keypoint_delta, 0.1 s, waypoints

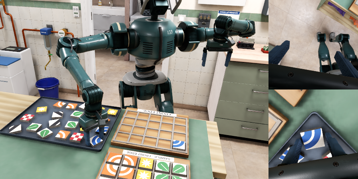R -148 617 736, -1 100 -1, -72 -1 -69, 58. L 428 396 1079, 0 100 0, -100 0 -5, 110. Base. Camera 640, 1 46 89, 100 -3 0

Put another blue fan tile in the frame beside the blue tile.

R500502500500500501501500500 L500500500 B500500500
